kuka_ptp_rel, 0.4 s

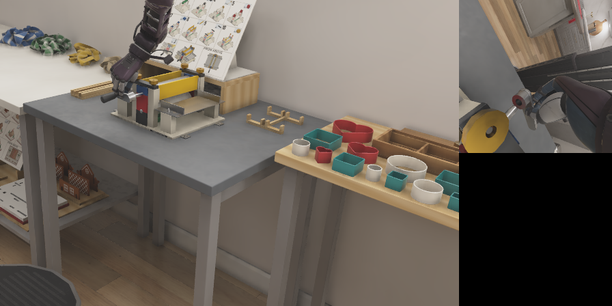R joints 76 45 -121 89 -64 62 15, 368 -180 932, 13 40 -91, -98 -8 -17, 0, tips 16 34 104, 20 48 106, 5 45 106, -9 36 47, -18 35 43. Torso joints 854. Base. Camera -628 -1287 1415, 75 53 -40, 61 -79 8

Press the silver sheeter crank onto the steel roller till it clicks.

PTP_REL {A1 -1.18, A2 0.93, A3 0.65, A4 -0.52, A5 3.44, A6 1.12, A7 1.04}
GRIP(0.0)
